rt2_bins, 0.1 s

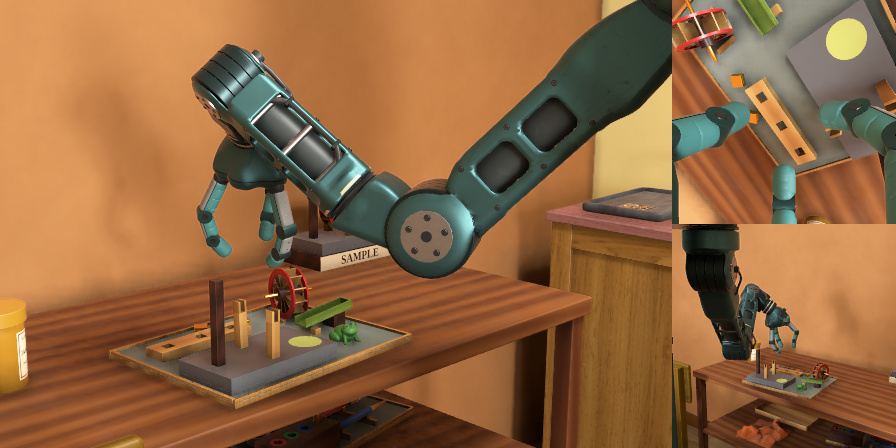R 505 260 147, 27 -8 -96, -67 70 -25, 56, tips 0 -36 152, 31 18 153, -31 18 153. Camera -563 690 412, 87 -44 -21, -45 -89 0

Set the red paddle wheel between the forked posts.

0 134 121 126 131 121 116 159 128 128 128 128 128 128 128 128 128
